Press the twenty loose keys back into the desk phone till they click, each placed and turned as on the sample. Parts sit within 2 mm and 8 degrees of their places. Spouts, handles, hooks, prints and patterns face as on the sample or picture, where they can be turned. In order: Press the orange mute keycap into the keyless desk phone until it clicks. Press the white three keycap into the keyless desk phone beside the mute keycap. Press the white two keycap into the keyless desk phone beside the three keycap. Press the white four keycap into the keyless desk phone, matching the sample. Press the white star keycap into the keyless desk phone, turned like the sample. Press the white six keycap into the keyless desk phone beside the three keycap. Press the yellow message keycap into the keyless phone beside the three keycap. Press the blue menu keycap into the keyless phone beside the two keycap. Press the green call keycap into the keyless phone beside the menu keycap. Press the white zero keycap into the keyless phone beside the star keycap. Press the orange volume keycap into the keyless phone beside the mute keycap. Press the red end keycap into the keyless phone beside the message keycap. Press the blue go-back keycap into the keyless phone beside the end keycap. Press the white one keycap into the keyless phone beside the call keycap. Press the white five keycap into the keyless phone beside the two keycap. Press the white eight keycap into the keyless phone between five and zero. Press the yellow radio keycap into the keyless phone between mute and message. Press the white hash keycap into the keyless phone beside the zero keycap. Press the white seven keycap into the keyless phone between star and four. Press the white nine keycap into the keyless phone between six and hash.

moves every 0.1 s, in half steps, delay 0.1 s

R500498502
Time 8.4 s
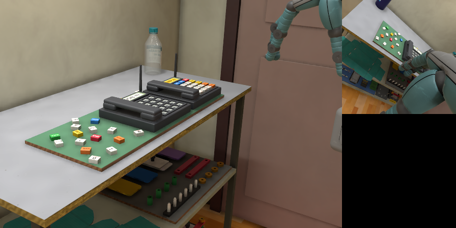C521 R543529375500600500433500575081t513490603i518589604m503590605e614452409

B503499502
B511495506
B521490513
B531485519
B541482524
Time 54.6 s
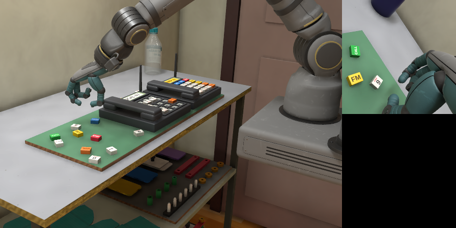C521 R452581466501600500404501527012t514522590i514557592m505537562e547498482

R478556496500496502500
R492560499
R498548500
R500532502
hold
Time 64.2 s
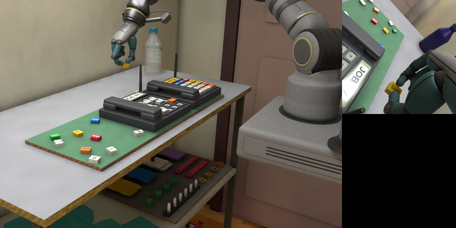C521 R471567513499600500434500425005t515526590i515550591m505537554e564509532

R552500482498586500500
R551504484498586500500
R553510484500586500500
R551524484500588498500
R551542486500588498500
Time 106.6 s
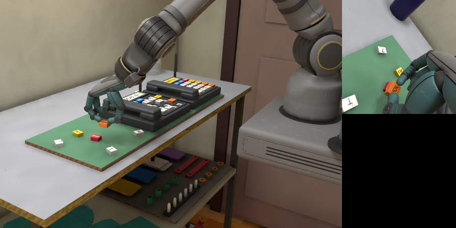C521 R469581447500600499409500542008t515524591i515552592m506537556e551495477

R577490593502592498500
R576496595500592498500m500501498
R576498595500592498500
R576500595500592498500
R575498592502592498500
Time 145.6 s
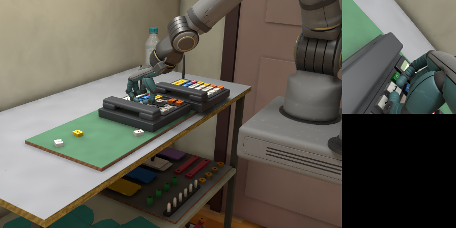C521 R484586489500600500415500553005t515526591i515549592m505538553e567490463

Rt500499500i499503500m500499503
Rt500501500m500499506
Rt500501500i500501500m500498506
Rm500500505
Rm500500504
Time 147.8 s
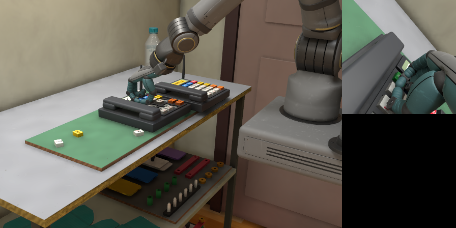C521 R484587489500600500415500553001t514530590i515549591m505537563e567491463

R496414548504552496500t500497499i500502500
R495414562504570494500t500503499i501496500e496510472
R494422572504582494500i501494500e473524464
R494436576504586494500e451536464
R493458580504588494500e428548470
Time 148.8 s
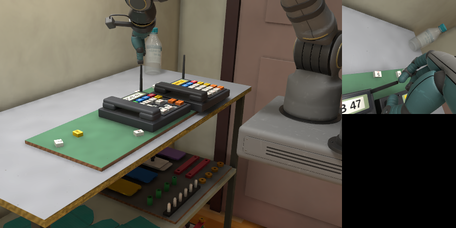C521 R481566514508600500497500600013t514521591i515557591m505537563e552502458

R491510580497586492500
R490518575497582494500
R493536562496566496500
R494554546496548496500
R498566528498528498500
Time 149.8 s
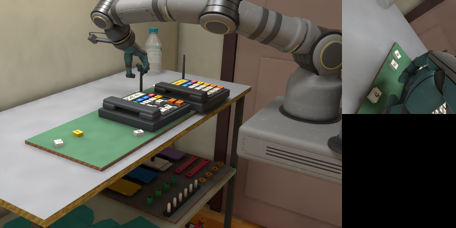C521 R479583532511599491563500577013t514521591i515557591m505537563e528526478

R506550499
R504532500
R502516500
hold
hold
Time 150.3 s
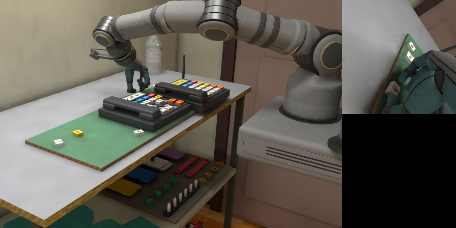C521 R480593532511599491563500578013t514521591i515557591m505537563e527529477

hold
hold
hold
R500498502
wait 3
Rt500502500i500495500
hold
Rt500502500i500495500
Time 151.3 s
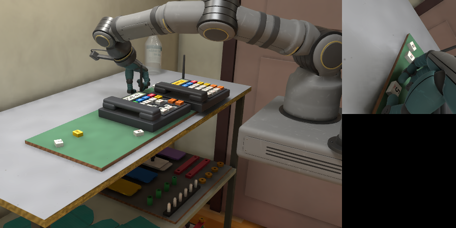C521 R479593532511599491563500578011t514522591i514555592m505537563e527529477

Rt500503500i500495500
Ri501495500
Rt500500499i500499499m500500499
Rt501502498i501497498m500500498
Rm500500497
R500494500t501505498i501496498
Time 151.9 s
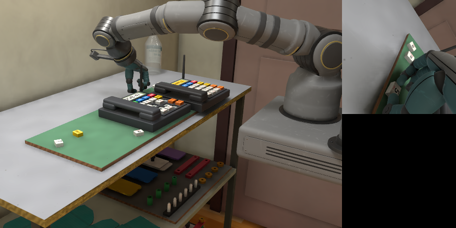C521 R479593532511599491563500578008t514523591i515552592m505537562e527529477

R498486502m500500497
R496468502500498500500i501494498
R496446500500492500500t500505498m500500497
R497426492500478500500t500506498i501493497e518462473
R497414484500456500500
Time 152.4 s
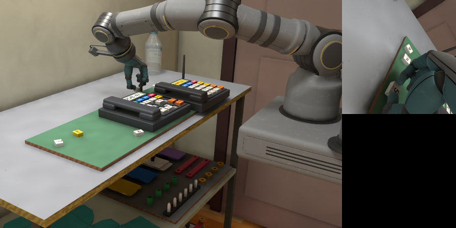C521 R479589532511599491562500578008t515524591i515552592m505537558e528528477

R498410474500436500500m500500498
R497408468500420500500
R499412464500412500500
R499424462500408500500m500500498
R499442462500406500500
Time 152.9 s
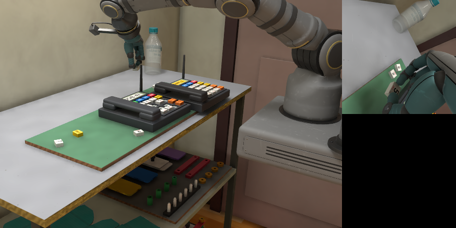C521 R478571527513599496524500597008t515524591i515552592m505537555e537513466

R501466462500406500500
R503484462500406500500
R505496460500406500500m500501499
R505500460500406500500
R507500458500406500500
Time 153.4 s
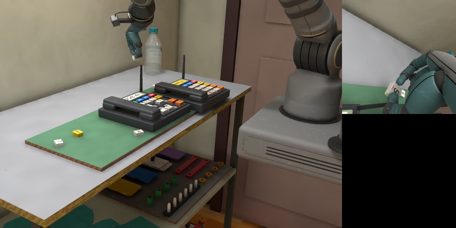C521 R478564519513599505459500591008t515524591i515552592m505537553e555496463

R509500459500406500500
R511500459500404500500
R516500457500404500500
R517500459498406500500
R520498457498406502500
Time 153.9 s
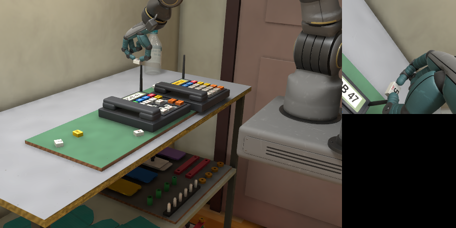C521 R480564511507599512411501546008t515524591i515552592m505538553e570485475

R519496459500406502500
R521500460500406502500
R524512458500406502500
R526528456500404502500
R526546456500402502500
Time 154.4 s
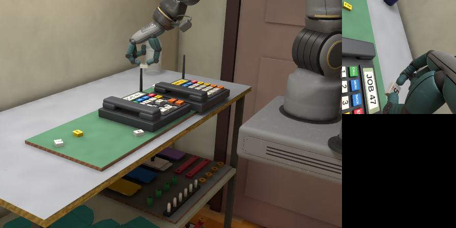C521 R484565502499599514401501483008t515524591i515552592m505538553e578483486

R526562456500404502500
R526572456498408504500
R523574462498420504500e431522488
R520570472498438502500
R513558483500458502500
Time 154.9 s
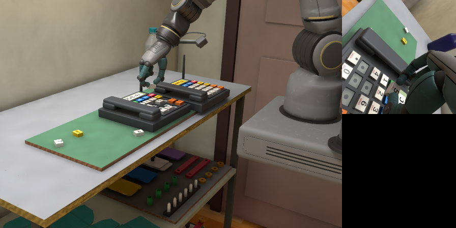C521 R490577493490599510431500428008t515524591i515551592m505538553e569485486

R509542493
R504524498500490500500
R502512500
hold
hold
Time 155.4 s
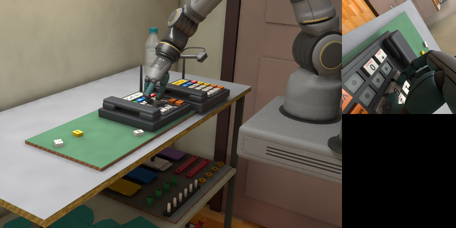C521 R491585491488599508446500416008t515524591i515551592m505538553e562488484

hold
R500500500500502500500
R500500498500504500500
R500502498
R500504500
hold
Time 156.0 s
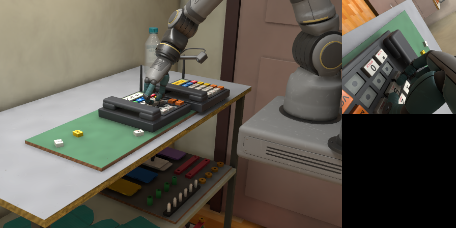C521 R491586490488599508444500417008t515524591i515551592m505538553e562488484

R500504502
hold
hold
hold
R500498502t500503499i500497499
R500496502498500498500t500501500i500499500
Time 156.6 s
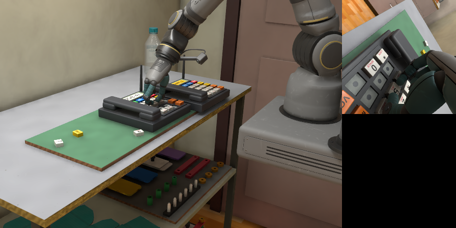C521 R491586490488599508444500417008t515524591i515551592m505538553e562488484

R498494504491500487500t500499500i500501500
R498494506484500477500t500498500i500502500
R498496506484502479500t500498500
Rt500500499i500503500m500499503
R500498502497500494500m500500505
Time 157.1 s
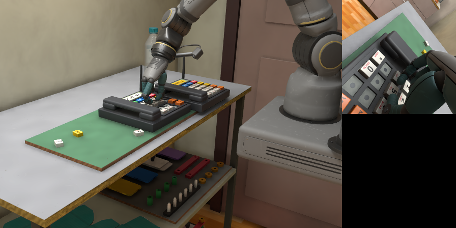C521 R491585491498600501444500417011t515522591i515553592m505538553e558490484

Ri499502500m500500505
Rt500501500m500500505
Rm500500504
Rt500505500i501495500m500499504
R500502502
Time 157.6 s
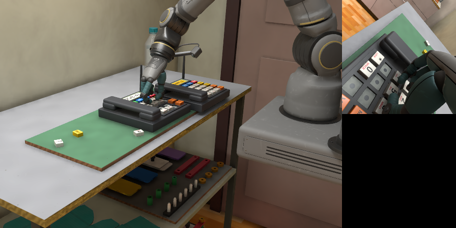C521 R491585491500600500444500417010t515523591i514555592m505537560e557490484

R500504502i501495500
R500508500i500495500
R502512500t500501500i500495500
R502516500t500501500i500495500
R502520502t500503500i501496500
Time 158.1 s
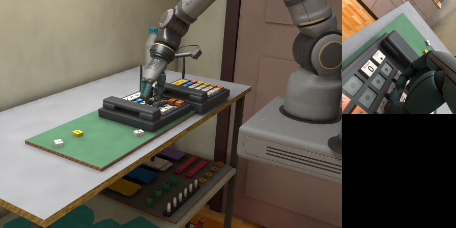C521 R491586490500600500444500417000t515528590i516546591m505536562e557491484

R502526502i500497501
R500526502t500502501
Rt500503501
R502524504
hold
hold
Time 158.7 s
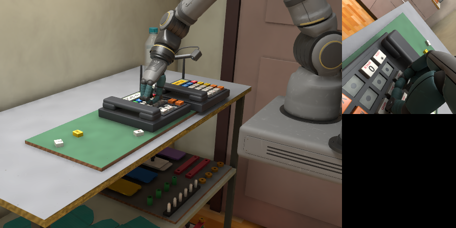C521 R491587490499600500444499417000t514531589i516543589m505536562e556491484

R502502504t500494502i498512503
R501480506t500489503i497517502
R503452512500502498500t500487503i497519502
R502428524498506500500t500490501i498514501
R503416556498512498500t500499499i500501500
R505416591496518496500i500496500
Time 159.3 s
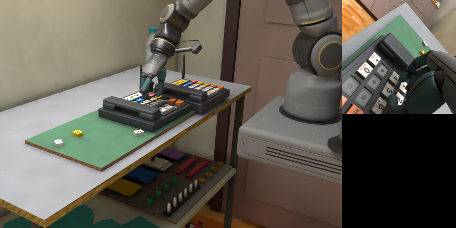C521 R491581492500600500443500418015t514521591i514561592m505536562e559489485

R506430623495522494500t500503500i501494500
R508450641495526494500t500502500e476514528
R510472651495528494500
R509488655495530494500
R509496657493530493500
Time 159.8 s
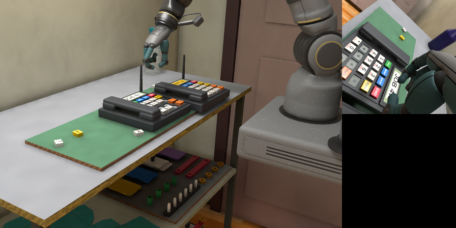C521 R492569515503600496431500427010t514523591i515556592m505536562e559489490

R507500657493530493500
R507502653493528493500
R508502647494528496500
R508504621494522496500
R505508591496516498500e479548554
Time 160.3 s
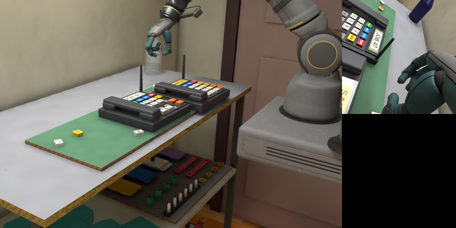C521 R494568545507599490418500443010t514523591i515556592m505536562e549499504

R504524554498510500500e483536535
R502540526
R501558510
R500570504
R500576500
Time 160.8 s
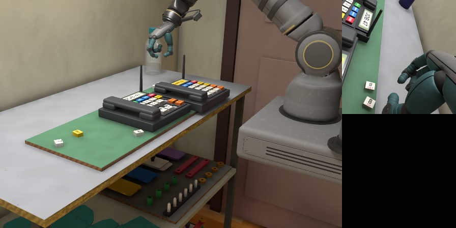C521 R494574557507599488414500449010t514523591i515556592m505536562e545507512

R500578500
R502576496
R503568492
R503550492
R500532494
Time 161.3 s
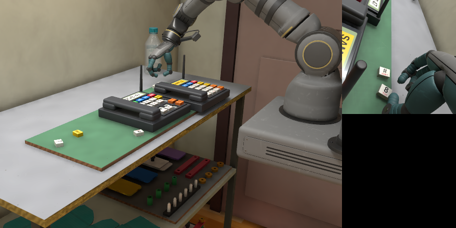C521 R494589557507599488414500449010t514523591i515556592m505536562e543512514

hold
R500508500
R500502500
hold
hold
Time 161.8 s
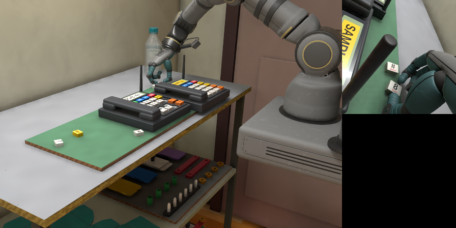C521 R494593556507599488414500449010t514523591i515556592m505536562e542513514

Rt500502500i500495500
hold
Rt500502500i500495500
Rt500503500i501495500
Ri501495500
Rt500499499i500499499
Rt500501498i500497497m500500499
